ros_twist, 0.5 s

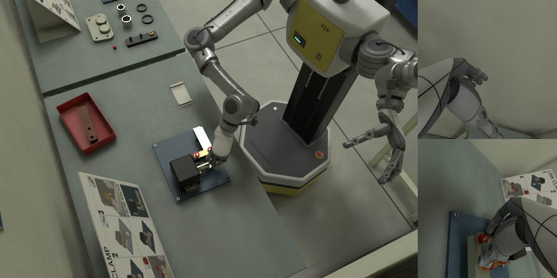R 647 116 79, 23 -23 -95, 72 69 0, 9, tips 17 33 122, 18 70 123, 7 46 76, -11 45 67. L 448 479 442, 89 2 -45, 10 -98 15, 104, tips 9 10 133, 25 -112 135, 6 -113 135, -11 -113 131. Base. Camera 1030 559 1282, -30 -38 -87, -81 59 3

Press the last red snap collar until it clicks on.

right_twist: {linear: {x: 0.000, y: 0.000, z: 0.000}, angular: {x: 0.00, y: 0.00, z: 0.00}}
right_gripper: {position: 0.000}
right_thumb: {thumb_x: 0.003, thumb_y: 0.011, thumb_z: 0.000}
right_index: {index_x: 0.002, index_y: -0.015, index_z: 0.000}
right_middle: {middle_x: 0.000, middle_y: 0.000, middle_z: 0.000}
right_ring: {ring_x: 0.000, ring_y: 0.000, ring_z: 0.000}
left_twist: {linear: {x: 0.000, y: 0.000, z: 0.000}, angular: {x: 0.00, y: 0.00, z: 0.00}}
left_gripper: {position: 0.104}
left_thumb: {thumb_x: 0.000, thumb_y: 0.000, thumb_z: 0.000}
left_index: {index_x: 0.000, index_y: 0.000, index_z: 0.000}
left_middle: {middle_x: 0.000, middle_y: 0.000, middle_z: 0.000}
left_ring: {ring_x: 0.000, ring_y: 0.000, ring_z: 0.000}
cmd_vel: {linear: {x: 0.000, y: 0.000}, angular: {z: 0.000}}
